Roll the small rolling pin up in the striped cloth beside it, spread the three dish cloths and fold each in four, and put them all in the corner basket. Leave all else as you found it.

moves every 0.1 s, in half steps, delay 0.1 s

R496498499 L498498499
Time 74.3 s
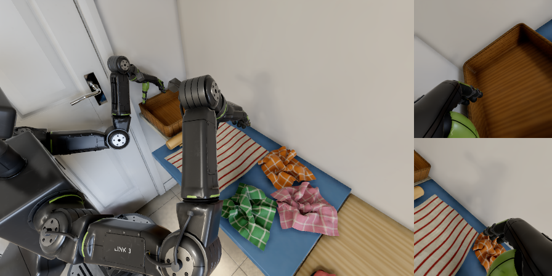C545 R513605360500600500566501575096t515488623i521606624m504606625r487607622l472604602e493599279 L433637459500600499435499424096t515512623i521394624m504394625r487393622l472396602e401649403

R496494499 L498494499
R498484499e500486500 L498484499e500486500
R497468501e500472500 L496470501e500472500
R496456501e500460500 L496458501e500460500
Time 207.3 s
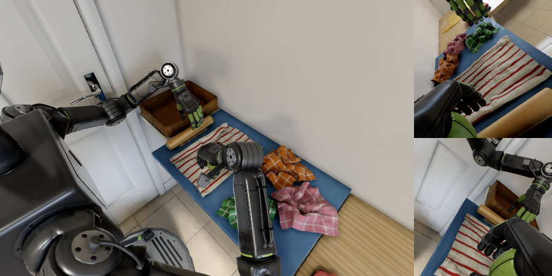C545 R499634346493599509439489579034t515522625i521571625m504572625r487572622l472574609e522624260 L477644418500600501432500574062t515492624i521415625m504415625r487415622l472412609e400626415

R496506501 L528496490500488500500t500487500i500512500m500512500r500512500l500511500
R496510501499498497500 L547496486500480500500i500512500m500512500l500511500
R496512501497498497500 L558494483500476500500t500494500i500502500m500501500r500505500l500505499
R494514500497498497500 L561494480501474498500i500503500m500502500r500502500l500502500
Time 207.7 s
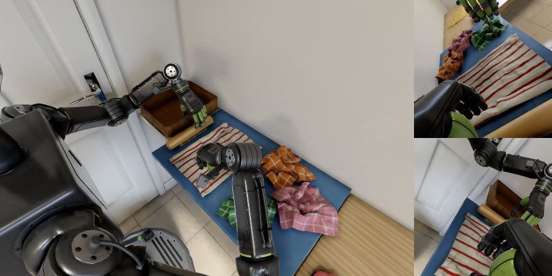C545 R499636347494600508439490578034t515522625i521571625m504572625r487572622l472574609e521625261 L485643416500600500425500566039t515480624i521426625m504426626r487426622l473423610e406626413

R494514500498498499500 L560494482501474498500t500497499i500504499m500503499l500501500
R494512500498496499500 L560494482501474498500t501489498i500509499m500507499
R494512500497498497500 L560494482501474498500t500498500i500501500m500501500
R493514502497498497500 L559502479500476500500t500503501i500498501
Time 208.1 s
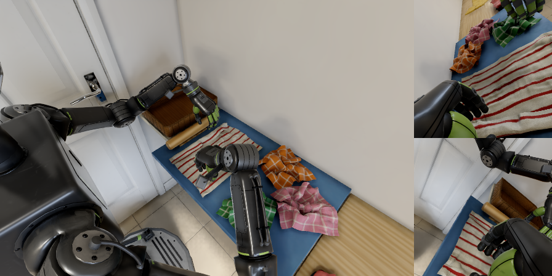C545 R498639347495600506437492577034t515522625i521571625m504572625r487572622l472574609e521626261 L498643412500600500414500551028t516474623i521431625m504430625r487427622l473425609e415625409

R493514502 L560506477500480500500
R496514501499498497500 L560508477501482498500
R494514500499498497500 L558508477501482498500
R493514502497498497500 L558508477503482499500
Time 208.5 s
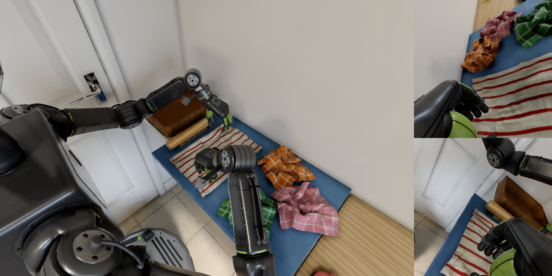C545 R497642347497600504436494577034t515522625i521571625m504572625r487572622l472574609e520626262 L510644408500600500408500538036t515478624i521428626m504428625r487427622l473425609e421624406

R493512502497498497500 L558508477503480499500
R493512502499498497500 L558508477501480498500
R493514502499498497500 L558508477501482498500
R493514502497496497500 L558508477501482498500
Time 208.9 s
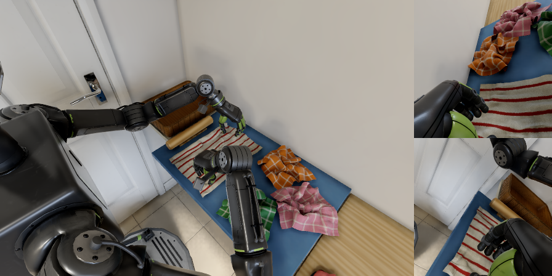C545 R496646347498600502435497576034t515522625i521571625m504572625r487572622l472574609e520628263 L525647403500600500403500523036t515479624i521428626m504428625r487427622l473425609e433620398

R493512502 L556508476501482498500e541474471
R493510502498498499500 L553508479501482498500e536466478
R494510500498498499500 L545506483501484498500e533464481
R496508501 L536504486501488498500e530464484
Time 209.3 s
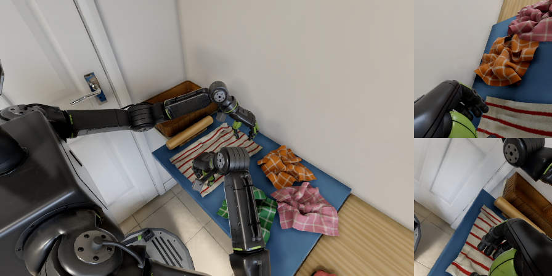C545 R495648348499600501433499574034t515522625i521571625m504572625r487572622l472574609e519629264 L536649399500600500401500512036t515479624i521428626m504428625r487427622l473425609e439615393

R496506501499500497500 L526502490500490500500e523470482
R496502501 L513500494e514482488
hold
L497498501501500498500
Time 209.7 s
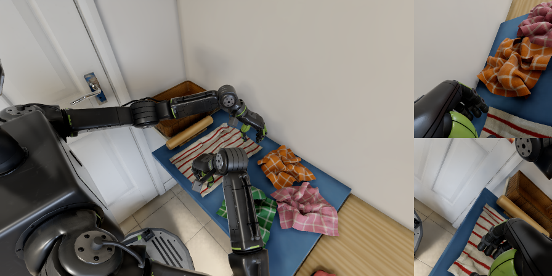C545 R495650348500600500433501574034t515522625i521571625m504572625r487572622l472574609e519629264 L542650396500600500400500505036t515479624i521428626m504428625r487427622l473425609e444609390

hold
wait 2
L496496499
R495506503t500499500r500501500 L498504499r500501500l500501500
R494518504 L500516500e505494497
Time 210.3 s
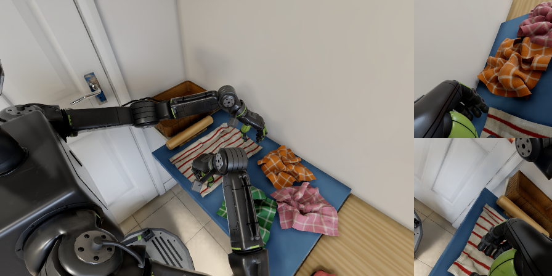C545 R495650348500600500433500574034t515522625i521571625m504572625r487572622l472574609e519629264 L543650396500600501400500505036t515479624i521428626m504428625r487427622l473425609e444609390

R492528506 L504526499e508490494
R492530506 L506526502t500499500e509488492
R492530506 L504526499e509488492
R492530506 L504526501e511490487
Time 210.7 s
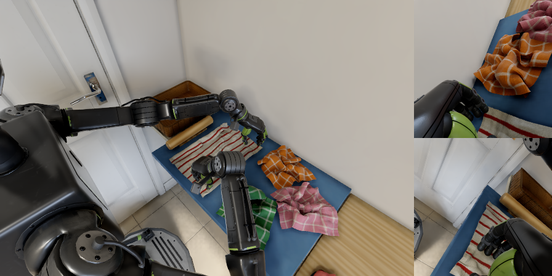C545 R494656349500600500433501574035t515522625i521571625m504572625r487573622l472574609e517632264 L544656396500600501400500505036t515478624i521428626m504428625r487428622l473426609e445607389

R494524504 L501520503e511492487
hold
L498498499
hold
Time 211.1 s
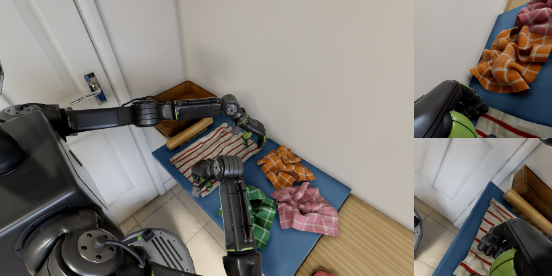C545 R493660350500600500433501574035t515522625i521571625m504572625r487573622l472574609e516633263 L545660397500600501400500505035t515478624i521428626m504428625r487428622l473426609e446606388

R496498499
R496502499 L496500499
R498508499 L496508499
R498512499 L496514501
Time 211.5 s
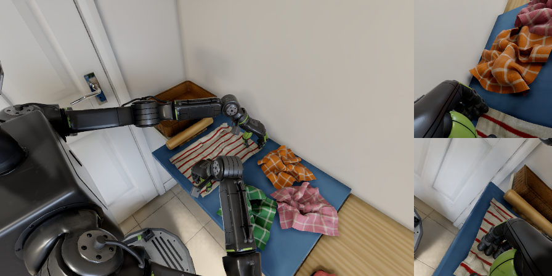C545 R493661350500600500433500574035t515522625i521571625m504572625r487573622l472574609e516633263 L545660397500600501400500505035t515478624i521428626m504428625r487428622l473426609e446606388

R498514499 L496514501
R497510501 L496508499
R497508501
L496506501m500501500
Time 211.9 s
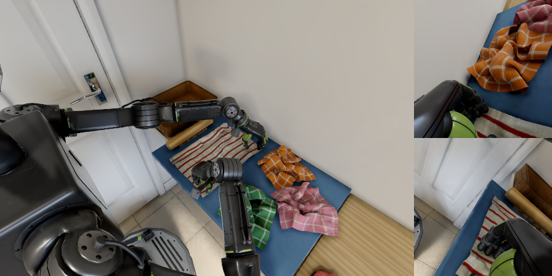C545 R493663350501600500433501574035t515521625i521571625m504572625r487573622l472574609e515634263 L545662396501600501400501505035t515478624i520429625m504428625r487428622l473426609e447607386

Ri500501500
Li501499500
Rt500506500i500496500m500495500r500494500l500495500 Lt500495500i501505500m500505500r500506500l500504500
hold
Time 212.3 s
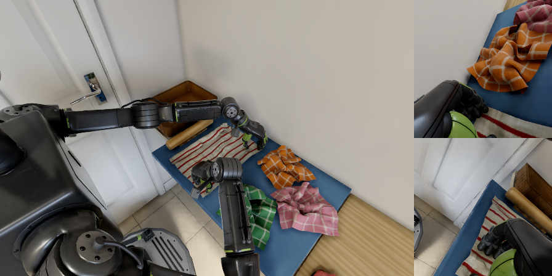C545 R493663350501600500433501574035t515521625i521572625m504571625r487573622l472574609e515634263 L545662397501600501400501505034t515478624i521429625m504429625r487428622l473426609e447607386

Ri500496500m500495500r500494500l500495500 Li500505500m500505500r500506500l500505500
Rt500506500i500496500m500495500r500494500l500495500 Lt500495500i500505500m500505500r500506500l500505500
Rt500506500i500496500m500495500r500494500l500495500 Li500505500m500505500r500506500l500505500
Rt500506500i500496500m500495500r500494500l500495500 Lt500495500i500505500m500505500r500506500l500505500
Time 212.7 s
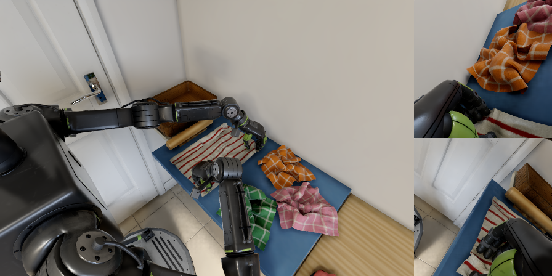C545 R493663350501600500433501574024t515526625i521565625m504564625r487563622l472566609e515634263 L545662396501600501400501505022t515472625i521436625m504436625r487437622l473433609e447607386

Rt500507499i500495500m500495500r500494500l500495500 Lt500495500i500505500m500505500r500506500l500506500
Rt500507499i500495500m500495500r500494500l500495500 Lt500495500i500505500m500505500r500506500l500506500
Rt501507500i500495500m500495500r500494500l500495500 Lt500494500i500505500m500505500r500506499l500506500
Ri500495500m500495500r500494500l501495500 Lt500493499i500505500m500505500r500506499l500506500
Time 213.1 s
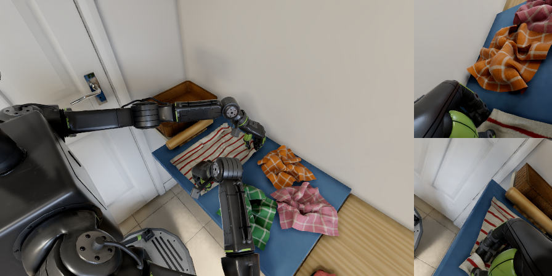C545 R493663350501600500433501574012t514532624i521560625m504558625r487556622l472560609e515634263 L545662397501600501400501505012t515469625i521442625m504442625r487445622l473440609e447607386

Rt501505500i500495500m500495500r500494500l501495500 Lt500492499i500505500m500505500r500506500l500506500
Rt501506500i500495500m500495500r500494500l500495500 Lt500492499i500505500m500505500r500505500l500506500
Rt501507500i500495500m500495500r500495499l500495500 Li500505500m500505500r500505500l500506500
Rt500506500i500495500m500495500l500495500 Lt499495500i500505500m500505500l500505500
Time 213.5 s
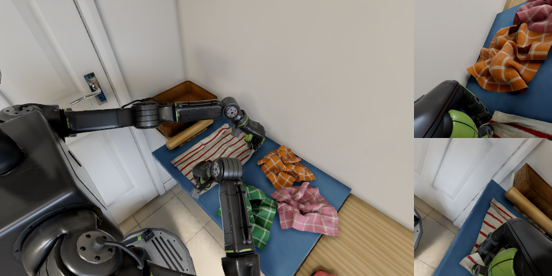C545 R493663350501600500433501574001t515537625i521554626m504552626r487548622l472553609e515634263 L545662396501600501400501505000t516463625i521448626m504449625r487451622l472448610e447607386

Rt500501499i500494499m500495499l500495500 Lt499494500i500505499m500505500
Ri500493498m500495499 Lt499496499i500503499m500501499
Rt501510497i500496498m500497498 Lt500487496i499508497m500504498
Rt502519494i499493497m500496497 Lt501479492i498513495m501506497
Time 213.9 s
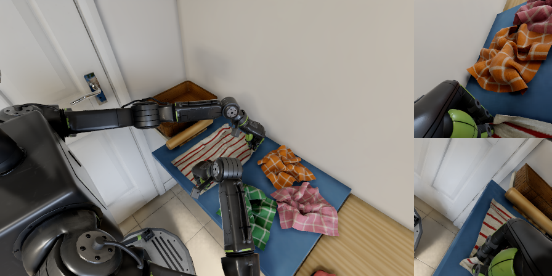C545 R493663350501600500433501574000t514535625i521550625m504549626r487547621l472549609e515634263 L545662396501600501400501505000t516463625i522449626m504450625r487453622l472451610e447607386

Rt503527491i499490496m500495497 Lt502474490i498515494m501508497
Rt503527490i499488495m501493496 Lt502474489
Le498498506
Lt501473489
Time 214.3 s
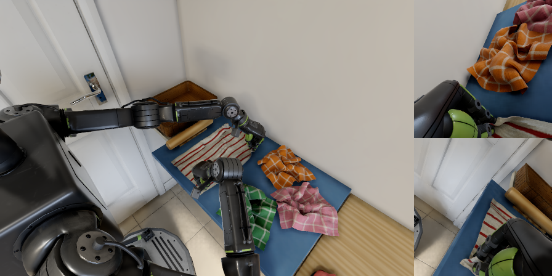C545 R493663350501600500433501574000t514539625i522552626m505551626r487547621l472548609e515634263 L545662396501600501400501505000t516462625i524450625m504453625r487453622l472451610e447606386

Rm500492496
hold
hold
hold
